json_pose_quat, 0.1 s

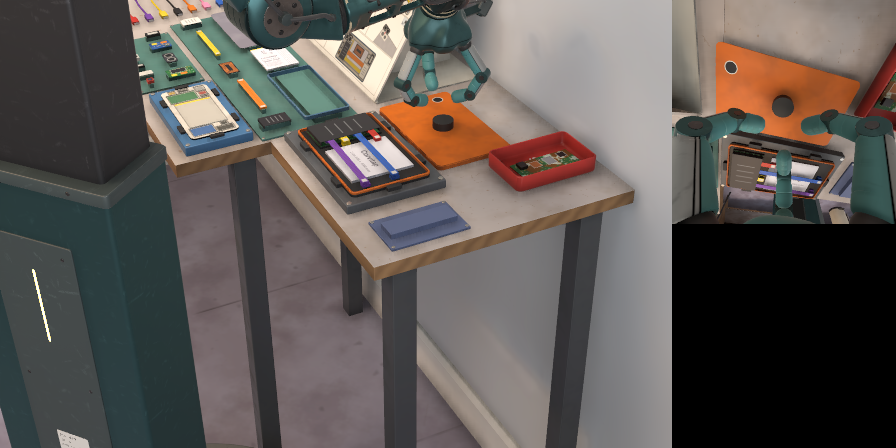R 478 -208 60, 0 0 -100, -82 -57 0, 44, tips 0 -32 138, 26 15 136, -25 15 136. Base. Camera -898 -745 836, 74 38 -56, 44 -90 -4
{"arm": {"position": [0.478, -0.208, 0.060], "rotation": [0.001, 0.886, -0.464, 0.001], "gripper": 0.044, "thumb": [0.000, -0.032, 0.138], "index": [0.026, 0.015, 0.136], "middle": [-0.025, 0.015, 0.136]}, "base": [0.000, 0.000, 0.000]}

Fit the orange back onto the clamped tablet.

{"arm": {"position": [0.487, -0.211, 0.042], "gripper": 0.024, "thumb": [0.000, -0.026, 0.136], "index": [0.018, 0.011, 0.133], "middle": [-0.018, 0.010, 0.132]}}
